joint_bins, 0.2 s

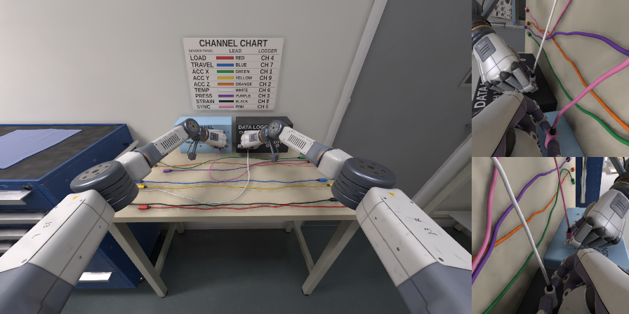R joints 86 14 -85 39 116 -40 -99, 824 -58 39, 73 3 -68, -4 100 0, 1, tips 22 35 105, 19 58 107, 7 45 63, -10 43 56, -21 42 51. L joints 84 15 -78 39 110 -44 -98, 821 78 42, 71 -3 -70, 4 100 0, 3, tips 21 -34 105, 18 -58 108, 6 -45 63, -10 -43 56, -22 -41 51. Torso joints 552. Base. Head 0 34. Camera 130 0 434, 84 0 -55, 0 -100 0

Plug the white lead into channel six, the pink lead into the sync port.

130 140 121 155 121 136 147 0 128 128 128 128 128 128 128 128 128 128 128 128 128 128 128 128 141 122 156 120 135 148 1 128 128 128 128 128 128 128 128 128 128 128 128 128 128 128 128 128 128 128 128 128
